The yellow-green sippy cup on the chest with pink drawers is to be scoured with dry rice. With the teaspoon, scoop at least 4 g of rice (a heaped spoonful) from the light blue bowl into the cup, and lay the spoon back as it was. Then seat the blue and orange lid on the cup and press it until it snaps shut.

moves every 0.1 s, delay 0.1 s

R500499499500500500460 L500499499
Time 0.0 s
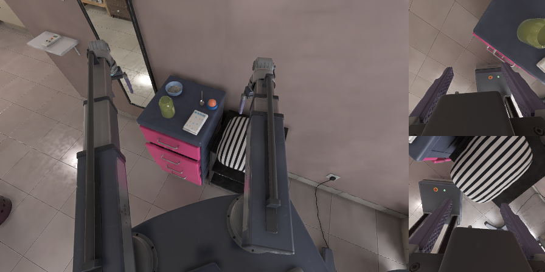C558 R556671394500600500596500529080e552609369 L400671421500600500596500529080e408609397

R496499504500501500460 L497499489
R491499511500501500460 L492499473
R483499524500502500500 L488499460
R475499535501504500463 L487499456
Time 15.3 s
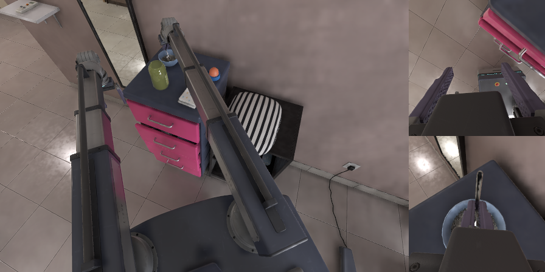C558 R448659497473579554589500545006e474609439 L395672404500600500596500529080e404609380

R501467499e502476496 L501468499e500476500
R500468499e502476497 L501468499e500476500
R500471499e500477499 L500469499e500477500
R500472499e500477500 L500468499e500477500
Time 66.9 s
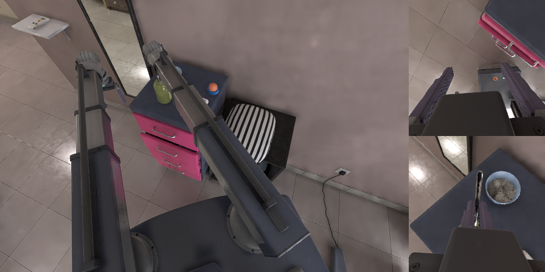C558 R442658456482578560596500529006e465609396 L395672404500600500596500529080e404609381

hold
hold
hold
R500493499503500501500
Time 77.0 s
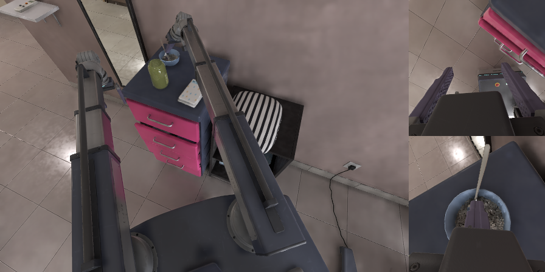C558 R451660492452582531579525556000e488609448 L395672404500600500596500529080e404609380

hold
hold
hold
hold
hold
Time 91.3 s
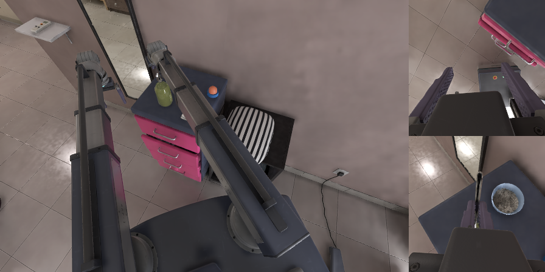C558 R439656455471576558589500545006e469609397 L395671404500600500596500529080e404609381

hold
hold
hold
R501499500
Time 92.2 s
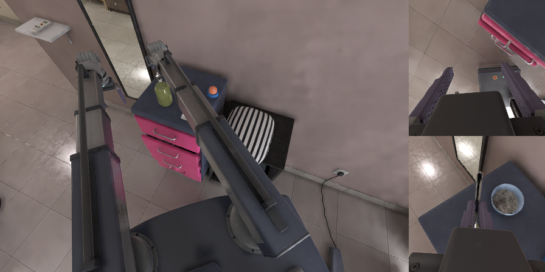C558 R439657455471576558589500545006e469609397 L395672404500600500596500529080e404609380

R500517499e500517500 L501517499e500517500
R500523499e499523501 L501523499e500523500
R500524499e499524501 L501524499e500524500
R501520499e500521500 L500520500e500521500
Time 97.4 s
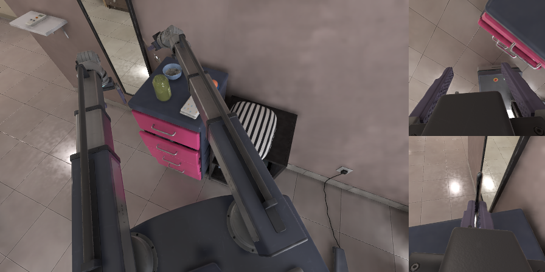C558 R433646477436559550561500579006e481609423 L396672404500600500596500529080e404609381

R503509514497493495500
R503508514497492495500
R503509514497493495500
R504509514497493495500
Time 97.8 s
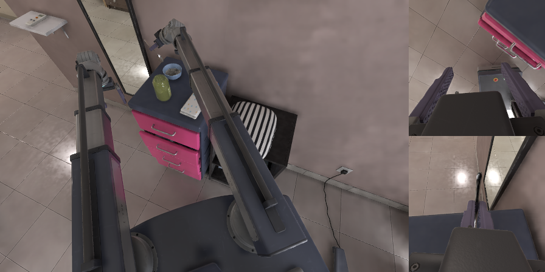C558 R434650483436565540553500585006e482609434 L396672404500600500596500529080e404609380

R505508514497493495500
R505507513497493495500
R505506512498494495500
R504505509499495496500
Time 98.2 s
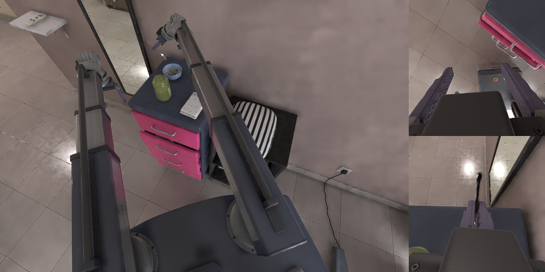C558 R435654489437572530544500590006e482609446 L396672404500600500596500529080e404609380

R503503506499497497500
hold
hold
hold
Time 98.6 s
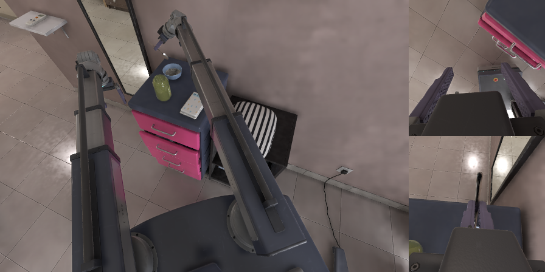C558 R436656493439575526540500592006e482609452 L396672404500600500596500529080e404609380

hold
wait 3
R500500499 L500501499
R500505499500499500500e500508500 L500506499e500508500
R500514499e500515501 L500514499e500515500
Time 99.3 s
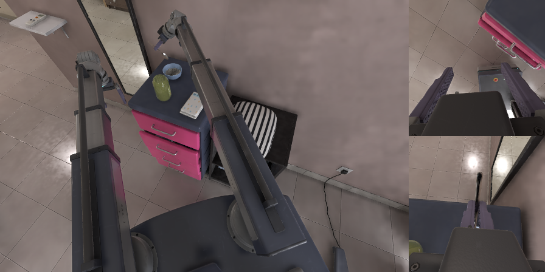C558 R436656493439575526540500592006e482608452 L395672404500600500596500529080e404608381

R501522499e499521501 L500522499e500521500
R501528499e497524500 L500529499e500524500
R500528499e497524501 L500529499e500524500
R500526499e498524500 L501529499e500524500
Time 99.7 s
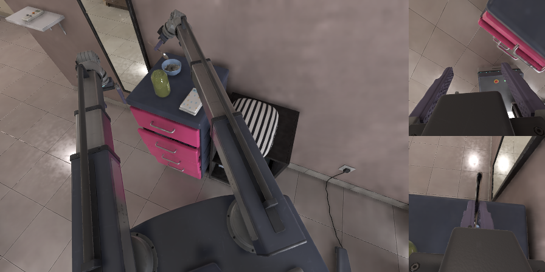C558 R436656492440576525539500592006e482607452 L395672404500600500596500529080e404607380

R500525499e499523500 L501529499e500523500
R501525499e500523499 L501529499e500523500
R501524499e500523499 L500528499e500523500
R501520499e502523498 L500523499e500523500
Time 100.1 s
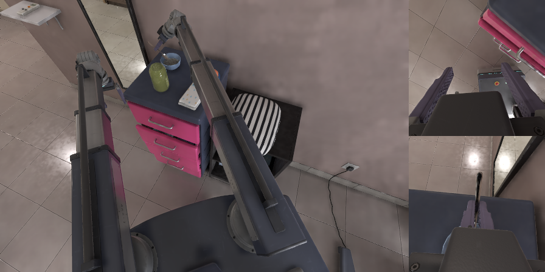C558 R436656493440576525539500592006e481607453 L396672404500600500596500529080e404607380

R500512499e503517498 L500515499e500517500
hold
hold
hold
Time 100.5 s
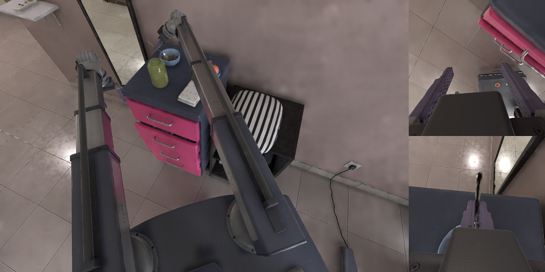C558 R436656492439575526539500592006e482609452 L395672404500600500596500529080e404609380

hold
hold
hold
R503501498500500498500
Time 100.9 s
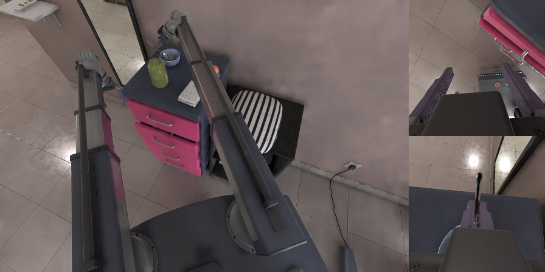C558 R436656493439575526539500592006e482609452 L395672404500600500596500529080e404609380

R506504497499500496500
R509505496498500496500
R511503495498500497500
R512501494
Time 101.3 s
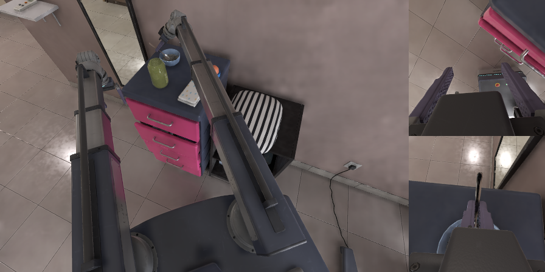C558 R439658492442578524539500592006e482609452 L395672404500600500596500529080e404609380

R513499494
R514499494
R514498494
R512498494
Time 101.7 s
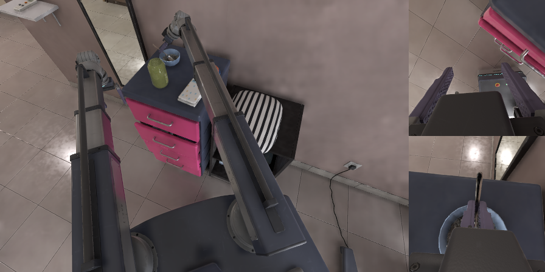C558 R444658490443578524539500592006e486609450 L395672404500600500596500529080e404609380

R511498495
R509497495501500501500
R509495495501500502500
R508494495502500503500
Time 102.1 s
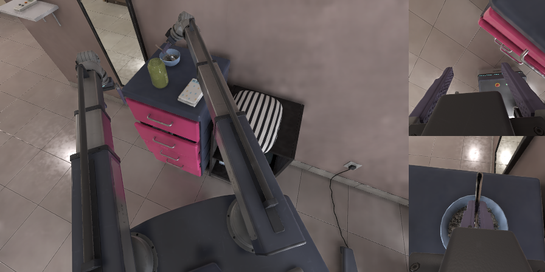C558 R448658488442578525539500592006e490609448 L395672404500600500596500529080e404609380

R508493497502500504500
R506493497
R503495498501500502500
R498497500
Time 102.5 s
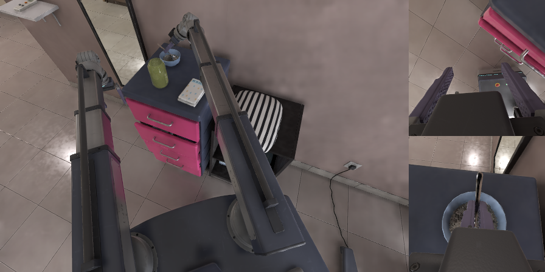C558 R451656487439575526539500592006e494609446 L395672404500600500596500529080e404609380

R495499502
R492501502499500498500
R491503502499500497500
R492503502499500497500
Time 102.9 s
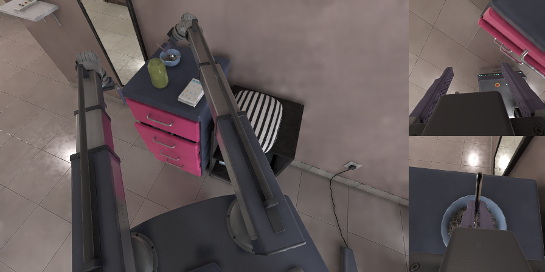C558 R448656487439575526539500592006e493609447 L395672404500600500596500529080e404609380

R495502502499500498500
hold
hold
R500499499
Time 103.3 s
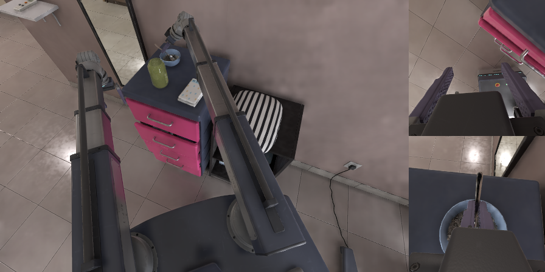C558 R446657488441577525539500592006e489609449 L395672404500600500596500529080e404609380

hold
hold
hold
hold
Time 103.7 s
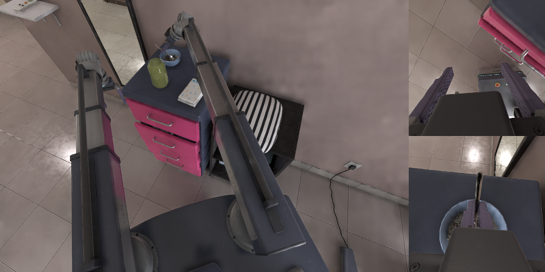C558 R446657489441577525539500592006e489609449 L395672404500600500596500529080e404609380

R500498499 L501498499
R500494499e500495499 L501494499e500495500
R500487499e500488499 L500487499e500488500
R501479499e500481499 L500479499e500481500
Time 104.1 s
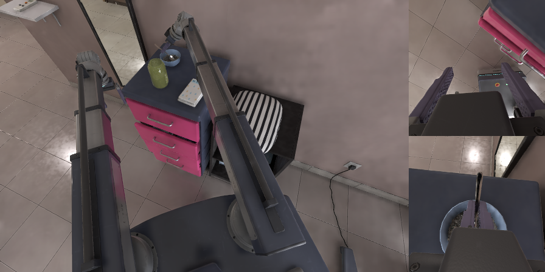C558 R446657488441577525539500592006e489609449 L396672404500600500596500529080e404609380

R501473499e501477499 L500473499e500477500
R501468499e503476498 L500468499e500476500
R500469499e502476498 L500468499e500476500
R500470499e501476498 L500468499e500476500
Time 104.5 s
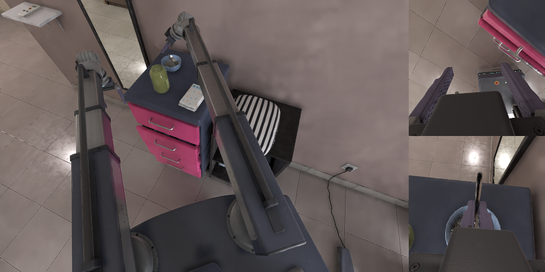C558 R446657489440576525539500592006e490610448 L395672404500600500596500529080e404610380

R500472499e500476499 L501469499e500476500
R501472499e500477499 L501469499e500477500
R500471499e500477499 L501469499e500477500
R500472499e500477499 L500469499e500477500
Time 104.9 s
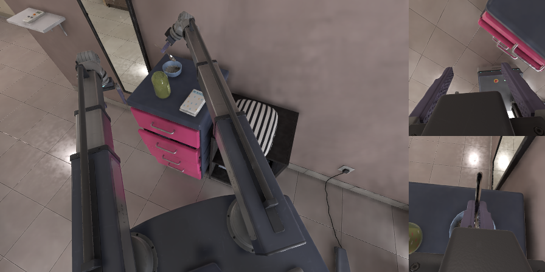C558 R446657488440576525539500592006e490610448 L396672404500600500596500529080e404610380

R500472499e500477499 L500469499e500477500
R501472499e500476499 L500469499e500476500
R501473499e500477499 L500470499e500477500
R501476499e498476500 L500474499e500476500
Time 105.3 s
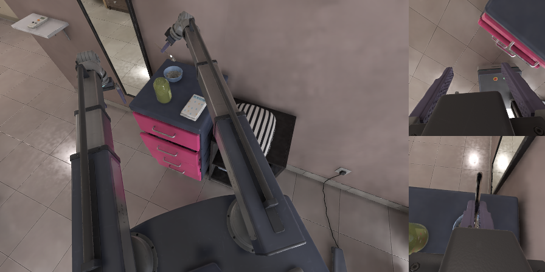C558 R446657489440576525539500592006e490610448 L395672404500600500596500529080e404610380

R500483499e497482500 L500481499e500482500
Re498492500
hold
hold
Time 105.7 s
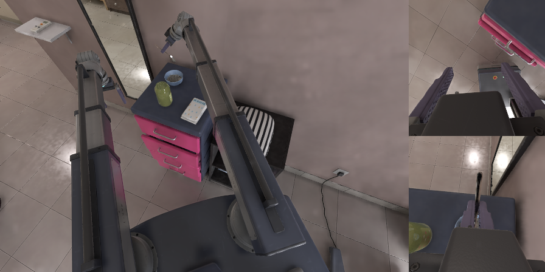C558 R446657489441577525539500592006e489609449 L395671404500600500596500529080e404609380

R499504499499500496500 L501498499
R498508499497501492500
R494512495496500489500
R492514488495500488500
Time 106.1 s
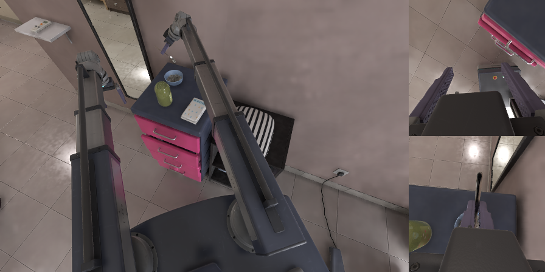C558 R445660489447581523540500592006e487609450 L395671404500600500596500529080e404609380

R489514478495500487500
R487512468495500488500
R485508458496500490500
R483505451497500494500
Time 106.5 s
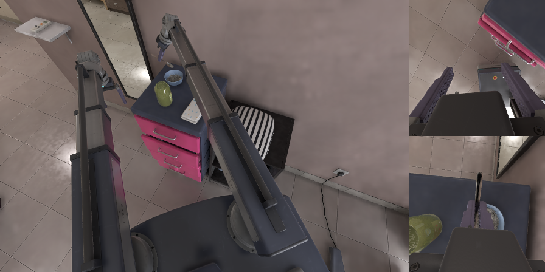C558 R441666479461591517539500592006e475609446 L396672404500600500596500529080e404609380

R483501447498500497500
R484499447
R485498453
R488498461
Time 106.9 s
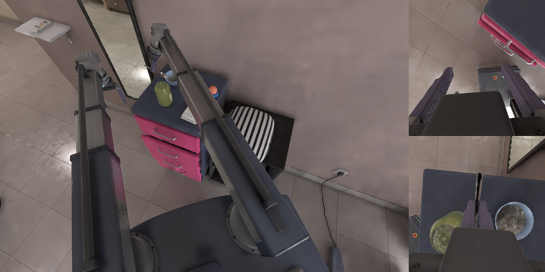C558 R434667459465592515539500592006e466609429 L396672404500600500596500529080e404609380

R491499472
R495498481500500501500
R498494490502500505500
R501489496504500509500
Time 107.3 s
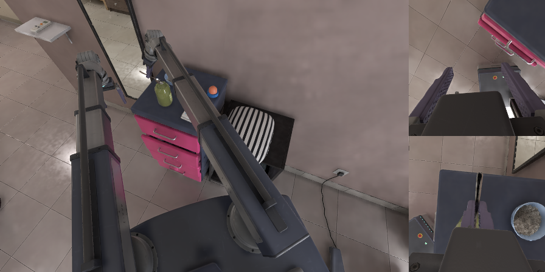C558 R430667448464592515539500592006e463609417 L396672404500600500596500529080e404609380

R503484498506500514500
R504480498507500516500
R504479498506500515500
R504481498505500513500
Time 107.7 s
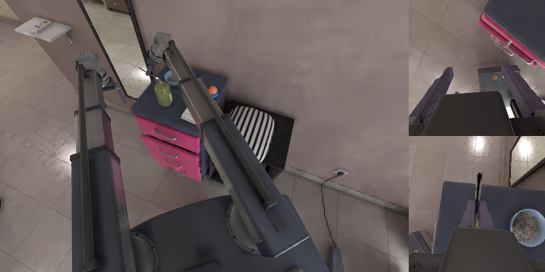C558 R431660448448582523539500592006e472609411 L396672404500600500596500529080e404609380

R502487499503500508500
hold
hold
hold
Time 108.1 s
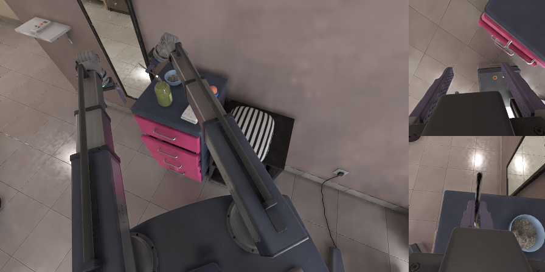C558 R431657447440576525539500592006e478609408 L396671404500600500596500529080e404609380

hold
hold
hold
R501503499e500504499 L500503500e500504500
R501511499e500512499 L500511500e500512500
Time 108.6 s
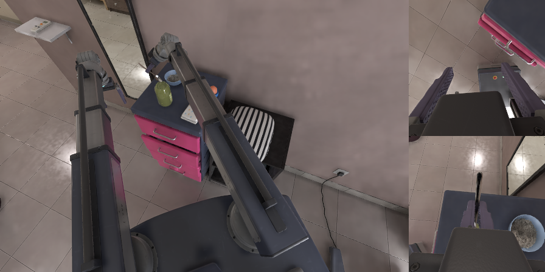C558 R431657447440576525539500592006e478609408 L396671404500600500596500529080e404609380

R501519499e499520499 L500519499e500520500
R500523499e499523499 L500524499e500523499
R500523499e500524499 L500523499e500524500
R500517499e500519499 L501517499e500519500
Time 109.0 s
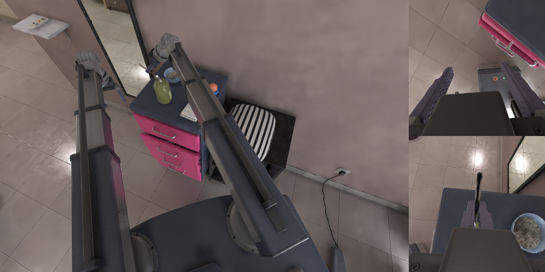C558 R432657447440576525539500592006e478609408 L395672404500600500596500529080e404609381

Re500509499 L501508499e500509500
R501500499 Le500502500
hold
hold
